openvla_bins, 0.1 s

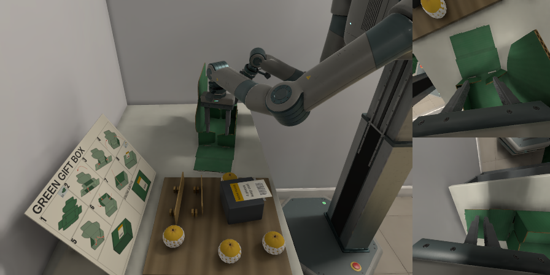R 152 -195 1374, -31 65 69, -26 64 -72, 14. L 48 -30 1117, 1 82 58, -96 -14 22, 70. Base. Camera 689, -1 -83 -56

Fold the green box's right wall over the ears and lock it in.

128 127 145 129 134 120 28 128 128 128 128 128 128 142 128 128 128
